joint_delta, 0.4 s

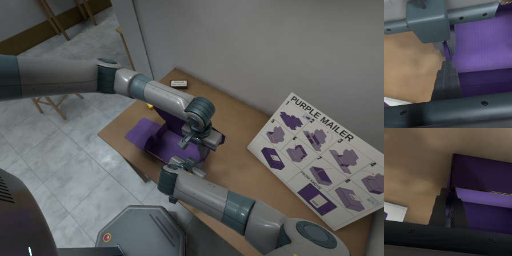R joints 57 20 -116 111 8 -77 103, 498 -16 842, 58 13 -80, -24 97 -1, 8. L joints 52 16 -79 95 53 -89 89, 523 -11 892, 2 -7 -100, -24 97 -7, 0. Torso joints 897. Base. Camera 293 -213 1568, 35 40 -84, 72 -69 -3

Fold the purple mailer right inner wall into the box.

R487491498464498514496497 L487493495464489525479500 T498 B500500500
